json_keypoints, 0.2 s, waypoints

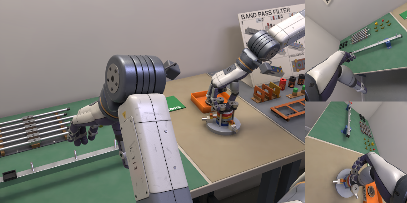R 501 -60 96, 0 0 -100, 71 71 0, 16, tips 15 31 124, 24 61 125, 5 62 125, -10 43 56, -22 42 51. L 438 446 241, 0 0 -100, -100 0 0, 96, tips 15 12 123, 21 -106 124, 4 -106 125, -13 -107 122, -28 -104 102. Base. Camera -7 771 665, 61 -62 -50, -72 -70 -1
{"right": {"points": [500.5, -60.2, 215.6, 488.2, -72.5, 95.5, 513.7, -47.2, 95.7], "thumb": [14.6, 30.8, 124.1], "index": [24.4, 61.3, 125.2], "middle": [5.5, 62.0, 125.1], "ring": [-9.9, 43.1, 55.7], "little": [-21.9, 42.2, 50.8]}, "left": {"points": [438.2, 445.6, 361.4, 380.3, 445.6, 241.4, 496.3, 445.6, 241.5], "thumb": [15.0, 12.0, 123.1], "index": [21.1, -105.7, 124.2], "middle": [4.0, -106.2, 125.3], "ring": [-12.5, -106.9, 121.5], "little": [-28.1, -104.4, 102.2]}, "base": [0.0, 0.0, 0.000]}

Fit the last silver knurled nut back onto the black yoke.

{"right": {"points": [499.9, -59.2, 214.6, 490.1, -61.7, 94.5, 510.6, -56.5, 94.6], "thumb": [15.6, 40.8, 121.6], "index": [23.4, 57.4, 124.0], "middle": [5.5, 56.5, 123.1], "ring": [-10.3, 42.6, 55.7], "little": [-21.4, 41.3, 51.5]}, "left": {"points": [438.2, 445.6, 361.4, 380.2, 445.6, 241.4, 496.2, 445.6, 241.4]}, "base": [-0.1, -0.1, 0.000]}
